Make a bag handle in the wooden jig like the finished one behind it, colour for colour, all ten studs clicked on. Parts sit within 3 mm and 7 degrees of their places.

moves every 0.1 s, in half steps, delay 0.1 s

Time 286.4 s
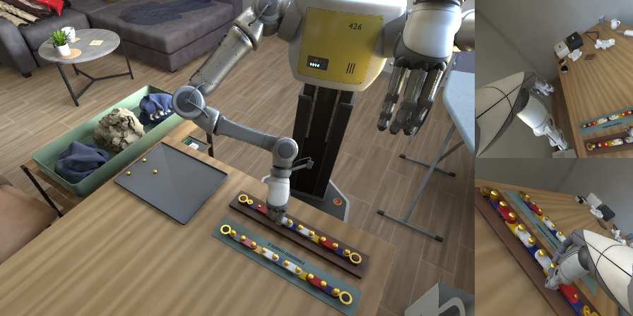C545 R531707387500600500477500403003t517537622i519566624m507548572r489545564e458637450 L561571353500600500537500593104t509510633i525388635m506387635r489387631e656548371

hold
Rt500499500i500501500
Rt500499500i500502500
Rt499494500i499506500
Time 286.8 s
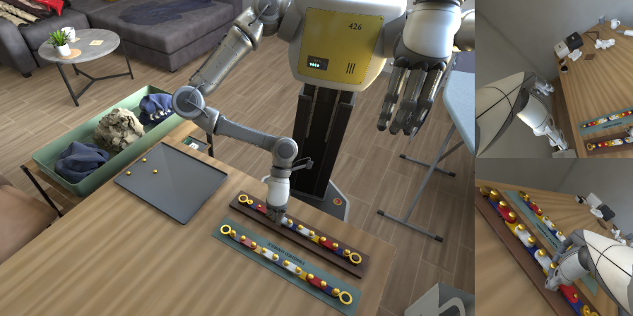C545 R530707387500600500477500403005t517536622i519567624m507548572r489545564e458637450 L561571353500600500537500593104t509510633i525388635m506387635r489387631e656548371

Rt499492500i499508500m500500504r500499503
Rt499494500i499505500m500499506r500499505
Rt500498500i500501500m500500506r500499505
Ri500499500m500500504r500500504
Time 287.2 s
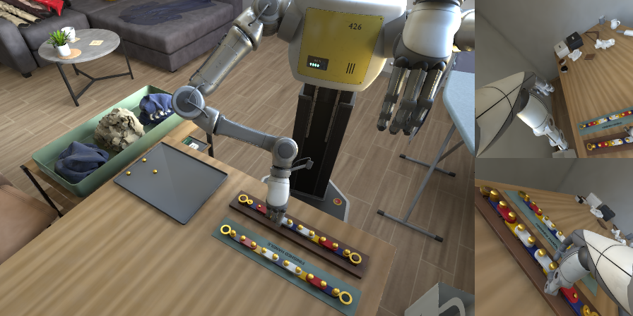C545 R530707387500600500477500403015t516529622i518574624m507547577r489544569e458637450 L561571353500600500537500593104t509510633i525388635m506387635r489387631e656548371

R501496501r500500502
R501490501m500500502
R500482503
R496472504e491482495
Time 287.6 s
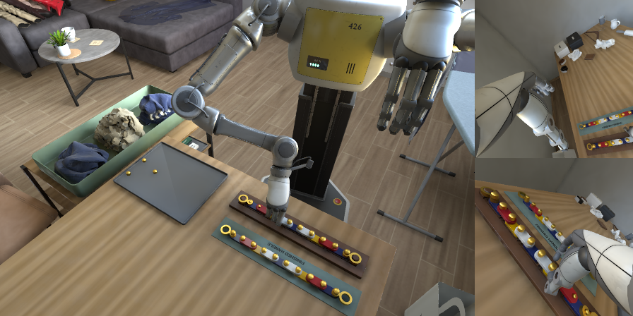C545 R531706387500600500477500403015t516529622i518573624m507547580r489544571e458636450 L561571353500600500537500593104t509510633i525388635m506387635r489387631e656548371

R490462507e484474496
R472460515e472470510
R450464525e456466530
R429474536e443462551
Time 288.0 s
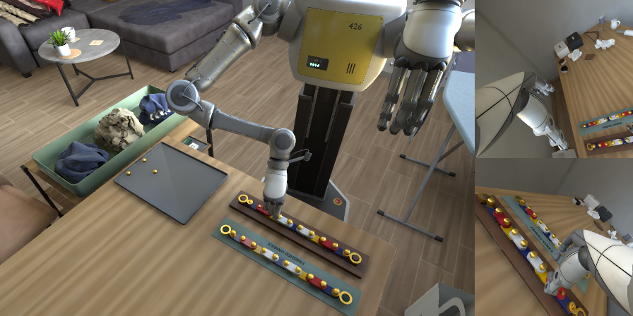C545 R526699389500600500477500403015t516529622i518573624m507547580r489544571e454632450 L561571352500600500537500593104t509510633i525388635m506387635r489387631e656548371

R417484543e438458565
R410490548e438456576
R406494549e441454585
R403498550e447452590
